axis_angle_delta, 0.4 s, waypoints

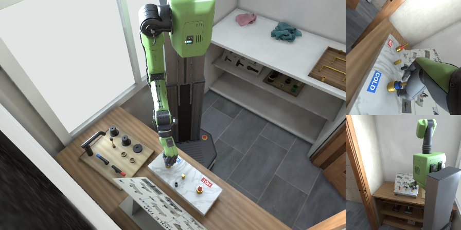R 454 -178 134, 21 -31 -93, 91 40 7, 15, tips 15 25 124, 15 67 125, 7 43 71, -10 40 64. Camera 971 -190 1160, -61 6 -79, 14 99 -3

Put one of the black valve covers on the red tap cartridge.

position: 0.0 -0.1 3.2; gripper: 3.6; thumb: 0.0 -1.3 0.0; index: 0.0 1.5 0.0; middle: 0.0 0.0 0.3; ring: 0.0 0.0 0.2
